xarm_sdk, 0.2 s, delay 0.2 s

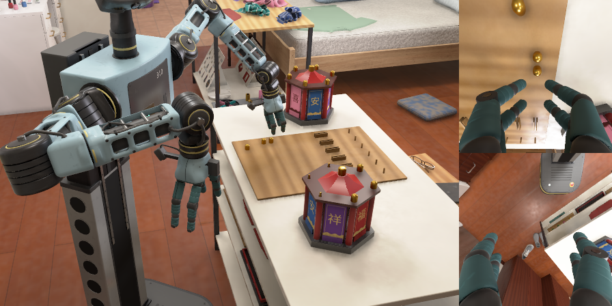R 386 -275 314, 0 0 -100, 0 100 0, 112, tips 19 -66 131, 19 66 131, -19 66 131, -19 -66 131. L 285 556 73, 14 10 -98, -59 81 0, 27, tips 18 22 131, 19 -22 131, -19 -22 131, -19 22 131. Base. Camera 814 -1062 979, -35 78 -51, 92 40 -1
right.set_servo_cartesian([385.7, -275.2, 314.1, -180.0, -0.1, 180.0])
right.set_gripper_position(850)
right.move_thumb(18.6, -65.8, 131.2)
right.move_index(18.6, 65.7, 131.2)
right.move_middle(-18.6, 65.7, 131.2)
right.move_ring(-18.6, -65.7, 131.2)
left.set_servo_cartesian([284.7, 555.8, 73.0, -179.9, 10.2, -144.1])
left.set_gripper_position(207)
left.move_thumb(18.1, 21.6, 131.5)
left.move_index(18.6, -21.8, 131.2)
left.move_middle(-18.6, -22.1, 131.0)
left.move_ring(-18.6, 22.0, 130.9)
base.move(0.0, 0.0, 0.0)

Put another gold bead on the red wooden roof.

right.set_servo_cartesian([385.6, -275.4, 314.1, -180.0, -0.1, 180.0])
left.set_servo_cartesian([283.6, 558.5, 46.4, -179.9, 10.2, -144.1])
left.set_gripper_position(208)
left.move_index(18.6, -21.9, 131.2)
left.move_middle(-18.6, -22.1, 130.9)
left.move_ring(-18.6, 22.1, 130.9)
base.move(-0.1, 0.0, 0.0)
